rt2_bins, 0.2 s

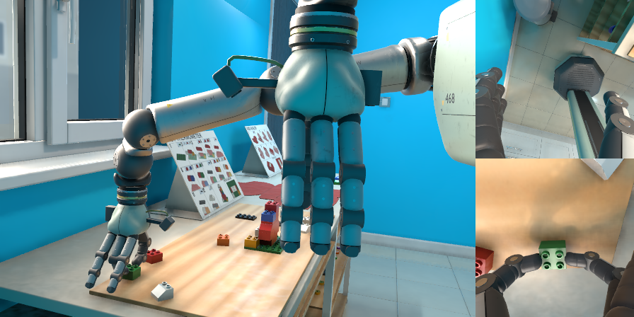R 702 -152 23, 1 -1 -100, 24 97 -1, 26, tips 0 -24 129, 23 102 130, 0 19 130, -23 101 130. L 395 291 279, 0 0 -100, 0 -100 0, 126, tips 0 76 145, 23 -74 147, 0 -74 147, -23 -74 147. Base. Camera 444 691 373, 6 -99 -12, -100 -6 5

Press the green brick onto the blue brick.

0 128 128 128 128 128 128 233 128 135 123 128 124 131 128 118 120 128 125 130 128 128 128 128 128 128 0 128 128 128 128 128 128 128 128 128 128 128 128 128 128 128
